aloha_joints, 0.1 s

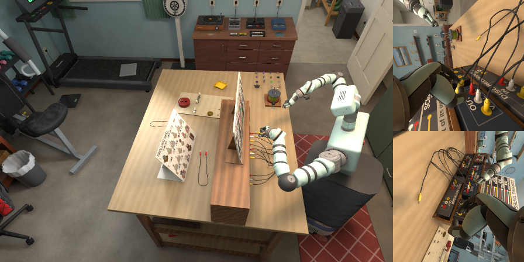R joints 62 87 -32 136 94 -53 -18, 492 -159 216, 71 0 -71, -1 100 0, 10, tips 15 24 91, 14 56 92, 5 37 62. L joints 82 84 -54 130 83 -53 -4, 540 174 215, 70 11 -71, -15 99 0, 3, tips 15 -28 91, 16 -48 92, 6 -38 53. Torso joints 171. Base. Camera 296 1192 1413, 39 -53 -76, -84 -53 -6
[1.427, 1.466, -0.939, 2.262, 1.444, -0.932, -0.069, 0.03, 0.015, -0.028, 0.091, 0.016, -0.048, 0.092, 0.006, -0.038, 0.053, 1.078, 1.515, -0.553, 2.370, 1.635, -0.921, -0.318, 0.12, 0.015, 0.024, 0.091, 0.014, 0.056, 0.092, 0.005, 0.037, 0.062, 0.171, 0.000, 0.000, 0.000]

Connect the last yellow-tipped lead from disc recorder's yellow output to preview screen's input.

[1.424, 1.470, -0.939, 2.262, 1.446, -0.928, -0.071, 0.00, 0.016, -0.033, 0.089, 0.016, -0.044, 0.090, 0.006, -0.038, 0.053, 1.082, 1.512, -0.554, 2.372, 1.633, -0.924, -0.312, 0.13, 0.015, 0.024, 0.091, 0.015, 0.056, 0.091, 0.005, 0.037, 0.062, 0.171, 0.005, 0.001, 0.003]
